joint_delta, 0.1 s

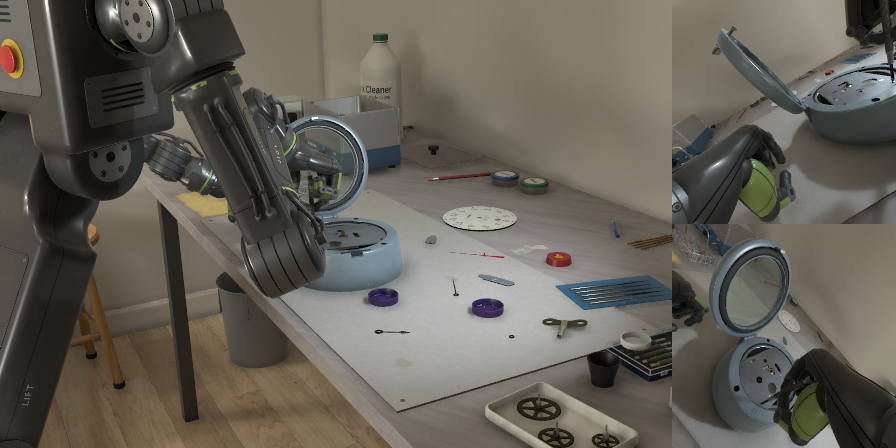R joints 5 24 -40 132 -13 -96 50, 368 -141 117, 7 -6 -100, 98 -17 8, 0, tips 17 36 106, 19 53 109, 6 45 63, -10 43 55, -22 42 50. L joints 49 41 -97 99 -13 -25 92, 449 53 26, 16 -33 -93, -83 46 -31, 3, tips 17 -34 107, 18 -60 107, 6 -43 74, -10 -40 66, -21 -39 59. Torso joints 472. Base. Camera -620 -997 554, 73 60 -33, 62 -78 -4

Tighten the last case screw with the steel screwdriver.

R501465491484447456529501t501512494i503488492m500500500r500500501l500500500 L500500500501500499500501t500500500i500500500m500500499r500500500l500500500 B500500500
